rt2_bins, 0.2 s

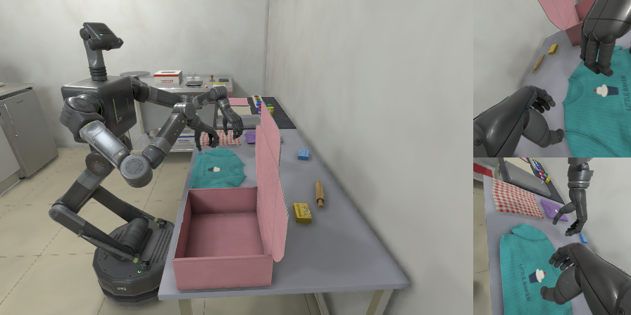R 461 -37 144, 0 0 -100, 66 75 0, 49, tips 15 15 125, 21 78 126, 4 79 125, -13 79 122, -28 81 109. L 569 109 144, 0 0 -100, -72 69 0, 49, tips 15 -14 124, 21 -79 125, 4 -78 125, -12 -79 122, -28 -81 109. Base. Camera 662 -1091 635, -5 89 -46, 100 5 0

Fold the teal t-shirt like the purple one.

0 116 154 110 128 128 152 126 128 128 128 128 128 128 128 128 128 128 128 128 128 128 128 131 119 111 127 127 101 125 128 128 128 128 128 128 128 128 128 128 128 128 128 128 128 128 128 128
